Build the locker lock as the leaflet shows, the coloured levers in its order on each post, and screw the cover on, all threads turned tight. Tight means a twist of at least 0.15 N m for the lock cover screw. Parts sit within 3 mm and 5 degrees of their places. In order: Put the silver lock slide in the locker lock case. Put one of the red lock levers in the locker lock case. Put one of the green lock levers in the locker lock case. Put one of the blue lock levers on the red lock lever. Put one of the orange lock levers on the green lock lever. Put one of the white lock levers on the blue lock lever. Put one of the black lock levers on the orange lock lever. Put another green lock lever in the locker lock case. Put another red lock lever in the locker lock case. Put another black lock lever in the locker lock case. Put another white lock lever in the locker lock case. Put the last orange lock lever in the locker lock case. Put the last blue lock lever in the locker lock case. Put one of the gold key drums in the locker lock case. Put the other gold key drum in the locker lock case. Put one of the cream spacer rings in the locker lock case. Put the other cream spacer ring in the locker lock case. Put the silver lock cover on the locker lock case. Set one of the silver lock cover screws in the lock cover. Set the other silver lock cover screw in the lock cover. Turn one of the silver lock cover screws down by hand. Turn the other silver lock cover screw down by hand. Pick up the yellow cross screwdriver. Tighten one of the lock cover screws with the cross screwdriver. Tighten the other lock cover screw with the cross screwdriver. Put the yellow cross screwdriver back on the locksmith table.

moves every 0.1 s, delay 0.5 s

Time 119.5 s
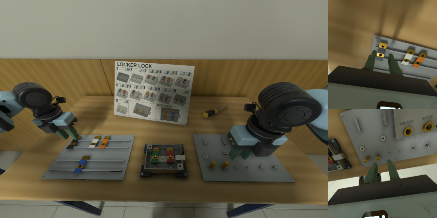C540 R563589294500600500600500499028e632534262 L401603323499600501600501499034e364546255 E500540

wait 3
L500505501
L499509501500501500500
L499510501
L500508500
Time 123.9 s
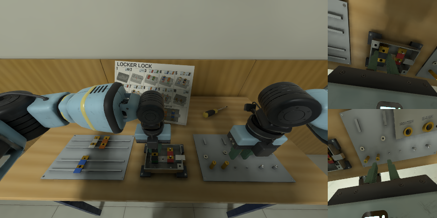C540 R563589294500600500600500499028e632533262 L494602307499600501600501498023e417545297 E500540

hold
L500501500
L499503499499500500500
L499504499
L500505500
L500505500
L500505500
L500505500
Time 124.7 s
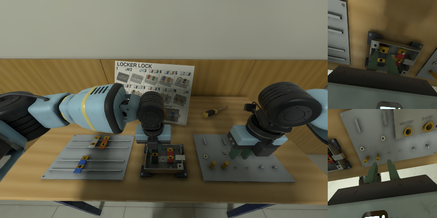C540 R563589294500600500600500499028e632533262 L493602307499600501600501497023e417545297 E500540

L500505500
L500504500
hold
hold
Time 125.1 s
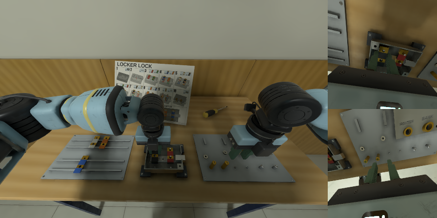C540 R563589294500600500600500499028e632533262 L493605307499600500600501497023e417547297 E500540

hold
L500500500500500500510
L500500500500500500507
hold
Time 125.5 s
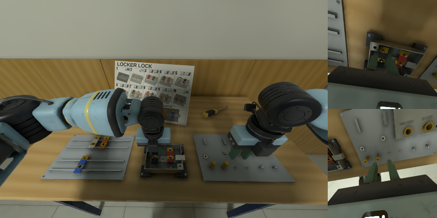C540 R563589294500600500600500499028e632533262 L493606307499600500600501497023e417548297 E500540

hold
L500495500
L500486500
L495480501500500500504
L488481503
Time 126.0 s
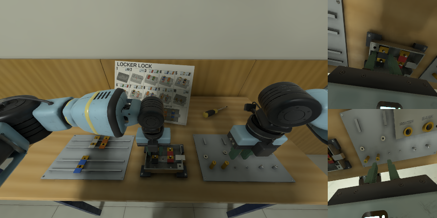C540 R563589294500600500600500499028e632533262 L493606307499600500600501497030e417548297 E500540

L478486506
L468494508e472494490
L459499511e465496486
L453501512
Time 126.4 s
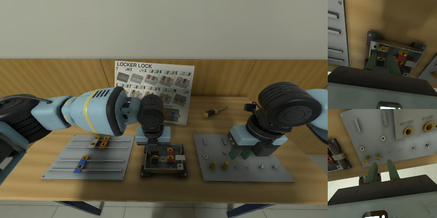C540 R563589294500600500600500499028e632533262 L493603307499600500600501497030e416545297 E500540

L449501513
L448501513501500500500
L448500513
L449500513e468499475
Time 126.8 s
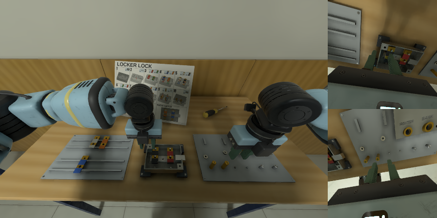C540 R562589294500600500600500499028e632534262 L484598309499600500600501498034e408543294 E500540

L449500514e473496476
L449501513
L452501512
L458502511
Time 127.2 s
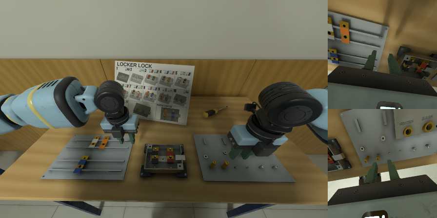C540 R563589294500600500600500499028e632533262 L463598315500600501600500497034e391544285 E500540

L468504509
L478510506
L487513503
L494514501
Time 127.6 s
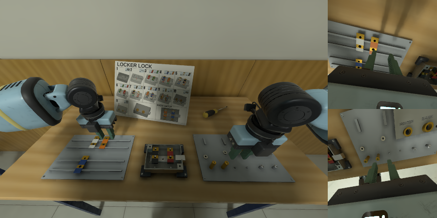C540 R563589295500600500600500499028e632534262 L438599322500600501600500497034e376544272 E500540

L499511500
L500506500
hold
hold
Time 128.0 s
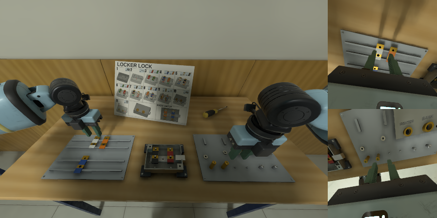C540 R563589295500600500600500499028e632534262 L426601325500600501600500497034e373546268 E500540

hold
hold
hold
hold
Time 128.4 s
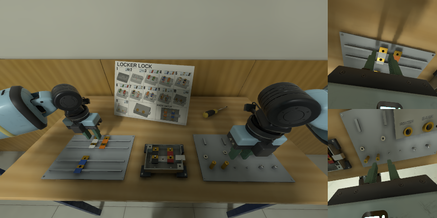C540 R563589295500600500600500499028e632534262 L424605325499600501600501497034e372548268 E500540

L500504500
L500508500
L501509499
L501508499
L500505500
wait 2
L500500500500500500484
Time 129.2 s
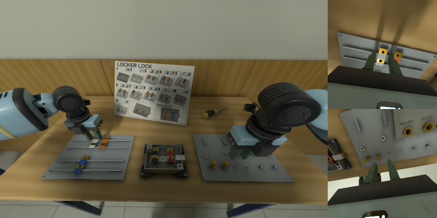C540 R563589295500600500600500499028e632534262 L424608325499600501600501497034e372549268 E500540

hold
hold
hold
L500499500
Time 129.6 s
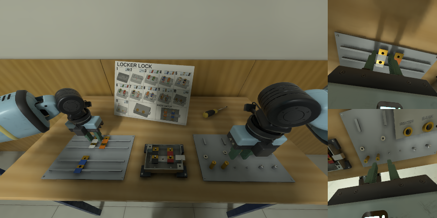C540 R563589295500600500600500499028e632534262 L424609325499600501600501497034e372549268 E500540

L500490500500500500492
L501479500e500489501
L508473498500501500500
L518474496
L530483494
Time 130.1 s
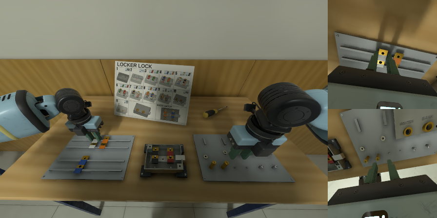C540 R563589295500600500600500499028e632534262 L424609325499600501600501497023e372549268 E500540

L540495493
L547500492
L550501491e526498525
L552501490e530497526
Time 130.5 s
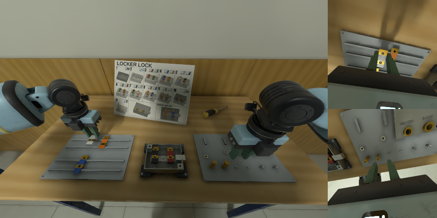C540 R562588294500600500600500499028e632533262 L427599324500600501600500497023e373545268 E500540

L553500490e533498526
L552501490e536499525
L551501490500499500500e537500523
L552501490e541500522
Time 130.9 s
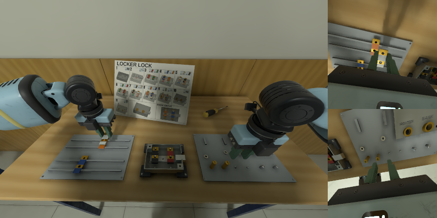C540 R563588294500600500600500499028e632533262 L445596321499600501600501497023e380543276 E500540

L553501490e543500520
L552500491e544499517
L551501491e544500514
L547501491e543500511
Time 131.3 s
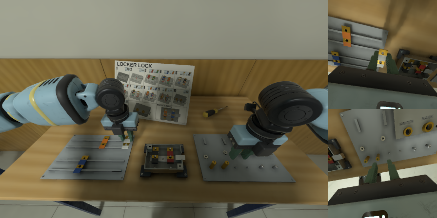C540 R563589294500600500600500499028e632534262 L468597316499600501600501497023e394543287 E500540

L541501492e536501507
L530503494e526502504
L519506496
L510509498500500500504
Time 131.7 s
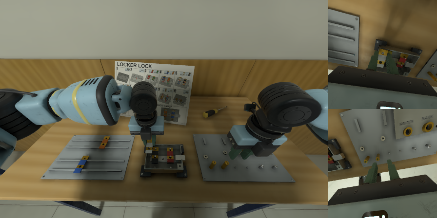C540 R563589295500600500600500499028e632534262 L491598312499600501600501498023e413543296 E500540

L505509499
L502507500
hold
hold
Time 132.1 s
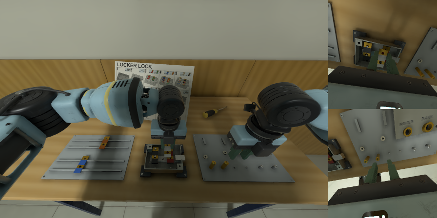C540 R562589295500600500600500499028e632534262 L507600309499600501600501498023e431544300 E500540

hold
hold
hold
hold
